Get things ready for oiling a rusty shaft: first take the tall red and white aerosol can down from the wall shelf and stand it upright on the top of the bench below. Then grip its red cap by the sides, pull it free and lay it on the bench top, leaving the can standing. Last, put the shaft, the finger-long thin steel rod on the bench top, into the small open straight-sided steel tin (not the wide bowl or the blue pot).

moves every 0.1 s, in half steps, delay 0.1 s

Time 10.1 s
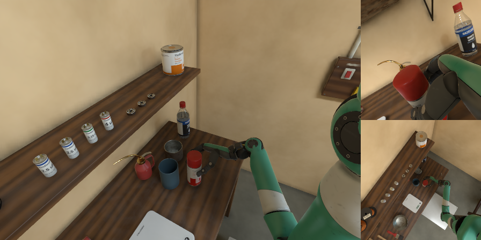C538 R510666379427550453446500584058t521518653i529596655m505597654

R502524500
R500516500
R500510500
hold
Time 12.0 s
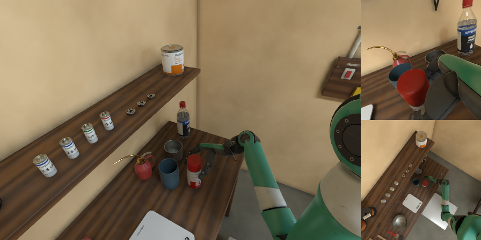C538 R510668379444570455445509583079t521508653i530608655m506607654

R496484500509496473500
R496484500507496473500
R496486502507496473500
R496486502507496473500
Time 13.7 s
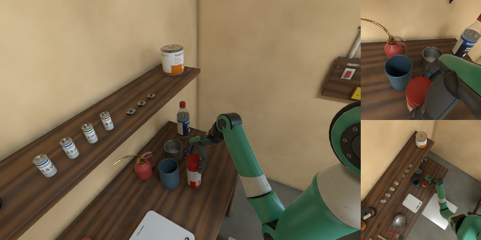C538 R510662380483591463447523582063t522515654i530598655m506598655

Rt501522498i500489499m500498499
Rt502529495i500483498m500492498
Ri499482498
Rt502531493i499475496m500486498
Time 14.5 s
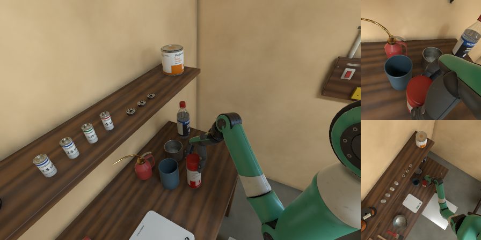C538 R510662380483591463447523582059t521518653i530598655m505597654

R500514496492500495500
R500516496490500495500t502532494i499479497m500490499
R500516496491500493500
R501516494489500493500t503531494i499480497m500491499
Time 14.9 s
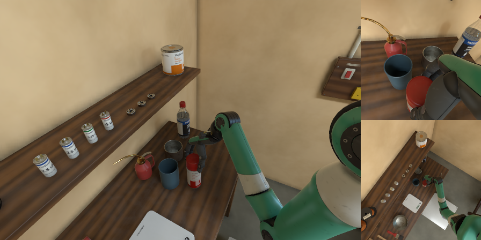C538 R510662380485591461448526581059t521517653i531597654m506597654

R501516494489500493500t503530494i499481497
R503516494489498493500t503529495
hold
R501512494m501491499
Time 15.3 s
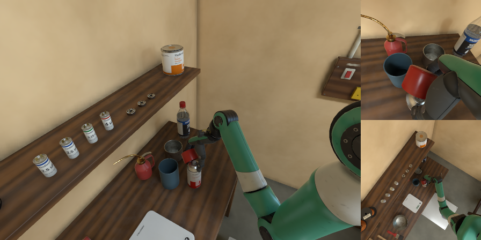C538 R510662380487590458448530580052t522522653i531594654m505595654

Rt501519497i499488498m501493499
Rt501514498i499490499m501494499
R501510492t500508500i499495500m500497500
R501508492t500501500i500500501m499500500
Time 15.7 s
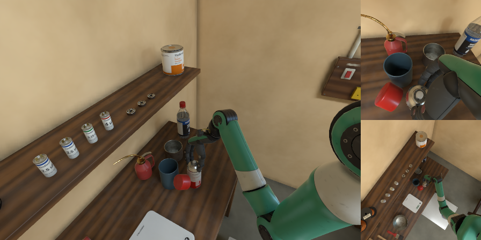C538 R510663380487589457448531580053t522521653i531594654m506595654

R501506494496500498500t500500499i500501500m500501500
Rt500499500i500501500m500502500
R500502496500500502500t500499500i500501499m500502500
R500496496505500507500t500498500i500502500m500503500
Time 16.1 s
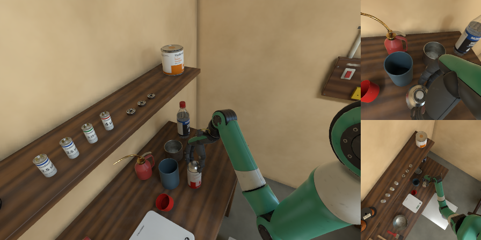C538 R510663379488589456449532579057t522519653i531597655m505597654

R502490496509500511500t500492500i500509500m500509500
R502488496511502513500t500491500i499510500m500509500
R502486498511502513500t500494500i499505500m500505500
R502486498510500515500
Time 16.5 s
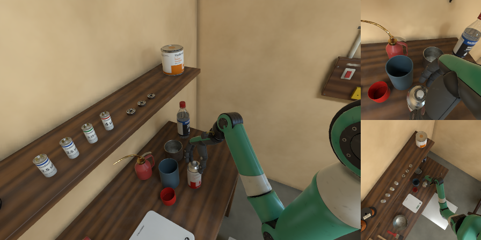C538 R510661379480590462447523582074t522511653i530606654m505605654

R502488498510500515500
R504488498512502515500
R502488498511502513500
R502490496509502511500
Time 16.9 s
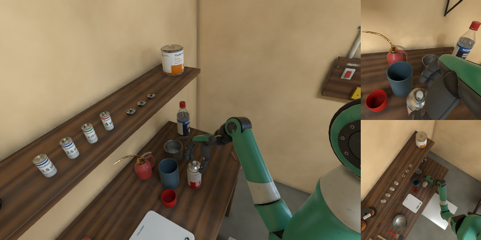C538 R510658379470590470446509583074t522510653i530605654m505605654

R502494498507502509500
R500496500504500504500
hold
hold
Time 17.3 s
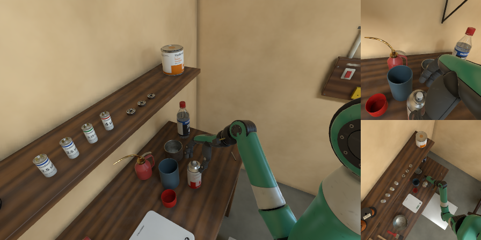C538 R510657379465590474446503584074t522510653i530605654m505605654

hold
R500482500t500496500i500504500m500504500
R498460496500498500500
R486444482502494498500
R471438465506486497500
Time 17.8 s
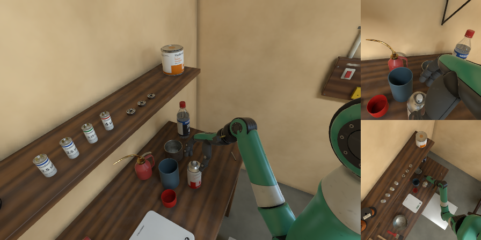C538 R510653378465590474445503584080t522508653i530608655m505608654

R457452445513476495500
R445474432515470493500
R443494434517468492500
R446506442517466492500
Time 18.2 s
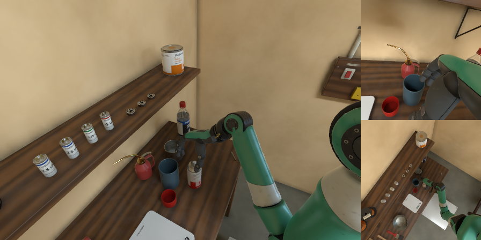C538 R502643368473594477433499574082t522507653i530609654m505609654

R449518450515466491500
R454530459513466491500
R459540468513466491500
R460550476513466491500
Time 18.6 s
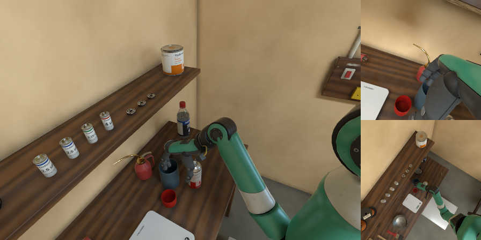C538 R491647357486598484416496554082t522507653i530609654m505609654

R463560484513468491500
R469570493513468491500
R474576499513468491500
R477576504511470491500
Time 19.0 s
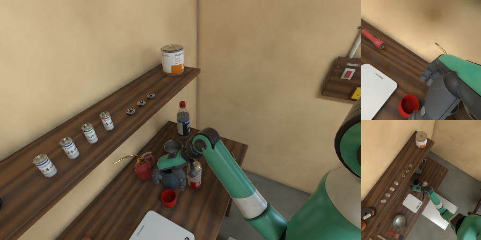C538 R483659353496600492405499531082t522507653i530609654m505609654

R485562507509478493500
R489542505507486495500
R496522504502492498500
hold
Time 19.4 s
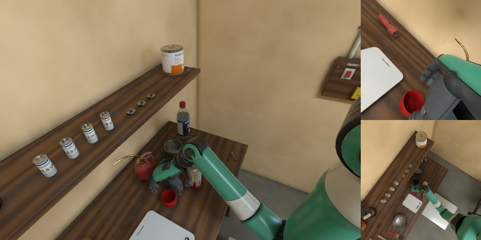C538 R480673354504600499401504514082t522507653i530609654m505609654

hold
hold
R500516500502500500500
R500534500
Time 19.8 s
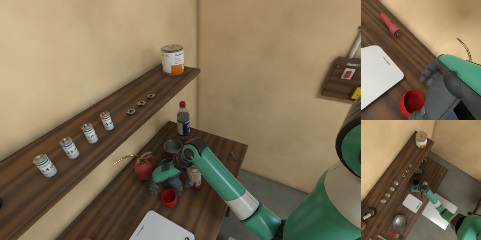C538 R480674354503600499401504513082t522507653i530609654m505609654

R500546500
R500550500500502500500
R500544500
R500532500
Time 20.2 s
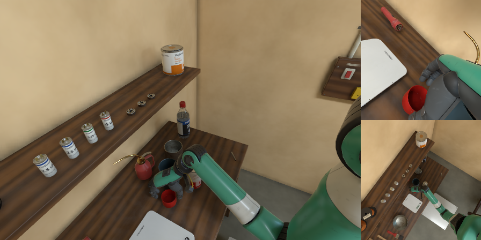C538 R480683354504600499401504513082t522507653i530609654m505609654

R500516500
hold
hold
hold
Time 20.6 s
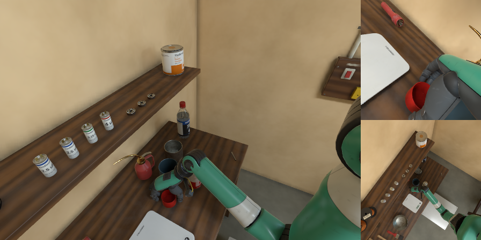C538 R480687354504600499401504514082t522507653i530609654m505609654

hold
Rt500508500i500494500m500494500
Rt500513500i500488500m500489500
Rt500513500i500488500m500488500
Rt499500500i500499500m500498500
Rt500502500i500499500m500501500
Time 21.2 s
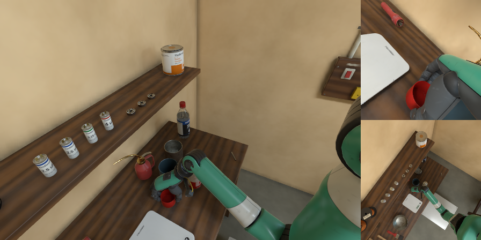C538 R480687354504600500401504514061t522517653i530599655m505599654

Rt500507500i500496500m501500500
Rt501512499i500492499m501497499
Rm500497500
R500492500t501511499i500491499m500496500
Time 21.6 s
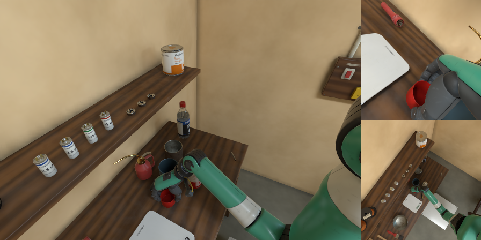C538 R480687354504600500401504514059t521519653i530598654m506599654

R500478500i499491499m500496500
R500460500t500511499m500496500
R500446500
R500444500500500500500
